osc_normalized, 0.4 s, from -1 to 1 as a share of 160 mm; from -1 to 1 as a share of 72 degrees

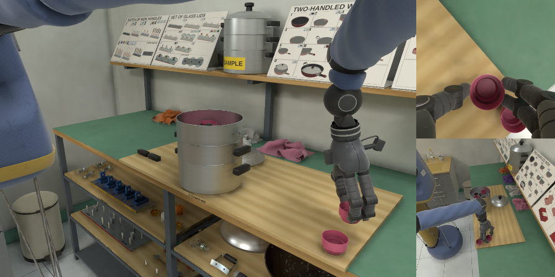R 668 -578 88, 15 -14 -98, -69 -72 -1, 45, tips 0 -34 176, 15 34 178, -15 35 178. Camera -45 -806 473, 68 67 -31, 70 -71 0

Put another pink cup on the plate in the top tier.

[0.021, 0.499, 0.384, 0.000, 0.000, 0.000, 0.43, 0.000, -0.023, 0.009, 0.000, 0.017, 0.006, 0.000, 0.017, 0.006]
